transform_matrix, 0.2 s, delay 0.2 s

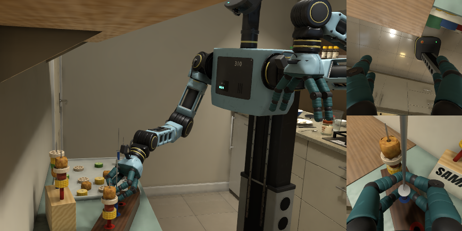R 579 42 120, 67 46 -57, 57 -82 0, 0, tips 19 -6 128, 19 3 127, -19 11 130, -19 -11 130. L 272 435 427, 0 0 -100, 0 -100 0, 112, tips 19 66 131, 19 -66 131, -19 -66 131, -19 66 131. Base. Camera 937 972 548, -50 -85 -18, -86 50 4
right matrix: 0.470 0.569 0.674 0.579 0.331 -0.822 0.464 0.042 0.818 0.005 -0.575 0.120; gripper: 0.000; thumb: 0.019 -0.006 0.128; index: 0.019 0.003 0.127; middle: -0.019 0.011 0.130; ring: -0.019 -0.011 0.130
left matrix: 1.000 -0.001 -0.001 0.272 -0.001 -1.000 -0.003 0.435 -0.001 0.003 -1.000 0.427; gripper: 0.112; thumb: 0.019 0.066 0.131; index: 0.019 -0.066 0.131; middle: -0.019 -0.066 0.131; ring: -0.019 0.066 0.131
base: 0.000 0.000 0.000

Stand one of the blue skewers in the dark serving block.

right matrix: 0.471 0.569 0.674 0.580 0.331 -0.822 0.463 0.042 0.818 0.005 -0.575 0.112; thumb: 0.019 0.010 0.119; index: 0.019 -0.019 0.112; middle: -0.019 -0.020 0.111; ring: -0.019 0.020 0.110
left matrix: 1.000 -0.001 -0.001 0.272 -0.001 -1.000 -0.002 0.435 -0.001 0.002 -1.000 0.427
